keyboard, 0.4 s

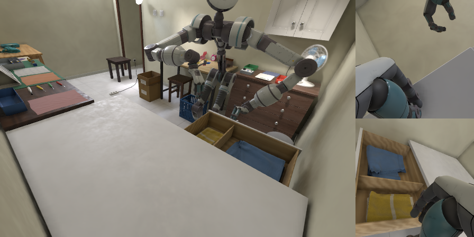R 159 461 1009, 0 100 1, 24 0 -97, 36, tips 21 30 153, 30 87 154, 6 86 154. L 442 654 986, -52 59 -61, 40 80 44, 0, tips 21 -50 153, 30 -64 155, 6 -63 154. Base. Camera 736, 3 55 83, 100 -5 0

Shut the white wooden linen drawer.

R> x1 L> a9 s10
